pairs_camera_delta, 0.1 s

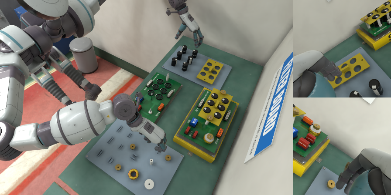R 31 203 846, 3 62 79, 84 41 -36, 27, tips 21 34 153, 33 81 155, 9 81 154. L 252 -353 1182, -2 59 81, -84 -45 31, 119, tips 21 14 152, 30 -130 154, 6 -130 154. Base. Camera 1721, 2 -58 -81

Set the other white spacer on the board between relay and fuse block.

R: position x=-9 y=+38 z=-16 rotation rx=-0.1 ry=+0.1 rz=+0.0 grip=-1 thumb thumb_x=+0 thumb_y=+0 thumb_z=+0 index index_x=+0 index_y=+0 index_z=+0 middle middle_x=+0 middle_y=+1 middle_z=+0 | L: position x=+0 y=+0 z=+0 rotation rx=+0.1 ry=+0.0 rz=+0.0 | base forward=+0 left=+0 turn_left=+0.0
